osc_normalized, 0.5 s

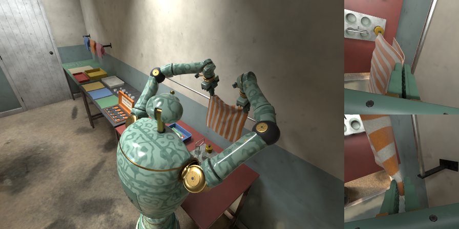R 525 -154 583, 40 -2 -92, 92 -2 40, 10. L 534 96 584, 40 -1 -92, 92 -3 40, 3. Base. Camera -332 -506 1084, 55 63 -55, 76 -65 2

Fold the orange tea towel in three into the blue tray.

[-0.135, 0.003, -0.059, 0.006, 0.087, 0.000, 1.00, -0.136, -0.001, -0.063, 0.004, 0.085, 0.001, 1.00, 0.000, 0.000, 0.000]
